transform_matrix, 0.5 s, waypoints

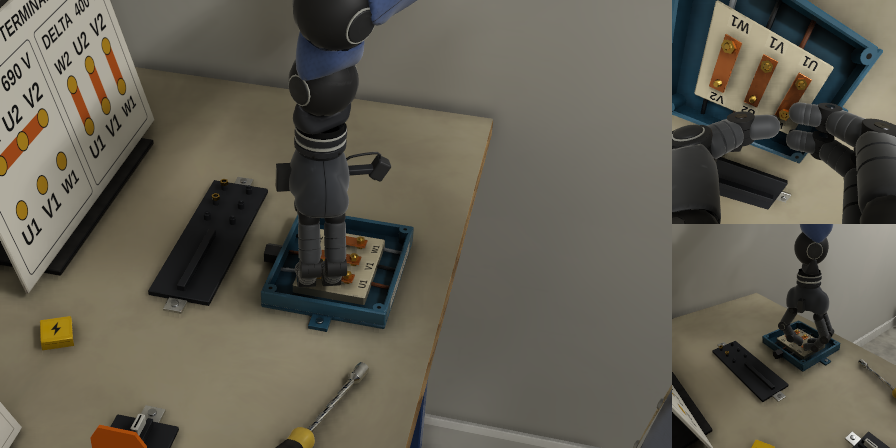R 675 -135 836, 2 3 -100, -76 65 0, 7, tips 0 -16 158, 15 14 160, -15 13 160. Base. Camera -25 680 1718, 50 -62 -60, -77 -64 2
matrix: -0.654 -0.756 0.022 0.675 -0.756 0.654 0.030 -0.135 -0.037 0.003 -0.999 0.836; gripper: 0.007; thumb: 0.000 -0.016 0.158; index: 0.015 0.014 0.160; middle: -0.015 0.013 0.160
base: 0.000 0.000 0.000

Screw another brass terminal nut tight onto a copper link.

matrix: 0.265 -0.964 -0.013 0.667 -0.963 -0.266 0.036 -0.134 -0.038 0.003 -0.999 0.836; middle: -0.015 0.014 0.160
